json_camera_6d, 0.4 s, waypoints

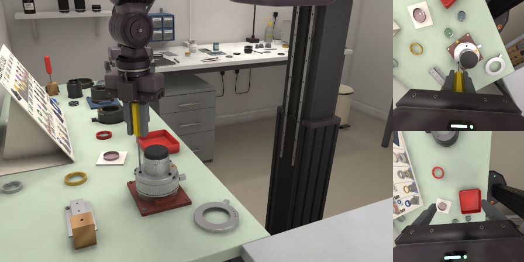R -189 -125 1020, -1 92 40, 91 -15 38, 110. L -125 -3 743, -1 92 40, 96 11 -25, 20. Base. Camera 471, 1 -92 -40
{"right": {"position": [-0.189, -0.125, 1.020], "rotation": [-0.407, -0.371, 0.835, 0.913, -0.154, 0.377], "gripper": 0.110}, "left": {"position": [-0.125, -0.003, 0.743], "rotation": [0.271, -0.385, 0.882, 0.963, 0.114, -0.246], "gripper": 0.020}, "base": [0.000, 0.000, 0.000]}

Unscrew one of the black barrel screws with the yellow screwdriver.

{"right": {"position": [-0.189, -0.125, 1.021], "rotation": [-0.407, -0.372, 0.834, 0.913, -0.154, 0.377], "gripper": 0.110}, "left": {"position": [-0.125, 0.003, 0.746], "rotation": [-0.268, -0.388, 0.882, 0.963, -0.103, 0.247], "gripper": 0.000}, "base": [0.000, 0.000, 0.000]}
